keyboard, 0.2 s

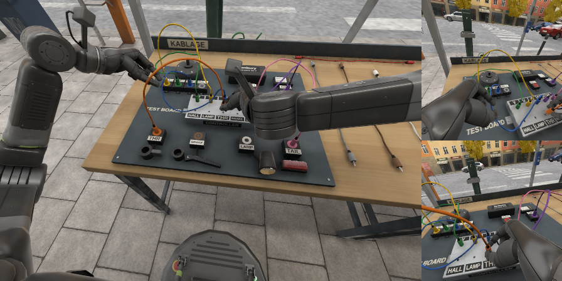R 37 336 363, -57 73 37, 52 -3 86, 2, tips 14 34 125, 16 57 126, 6 44 66, -10 42 59, -22 41 53. L -165 288 417, 66 75 -5, -8 0 -100, 2, tips 15 -35 125, 16 -59 126, 6 -44 74, -10 -40 66, -21 -39 59. Base. Camera 417, -2 82 57, 100 2 0

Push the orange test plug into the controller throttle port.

R> f5 x2 L> x1
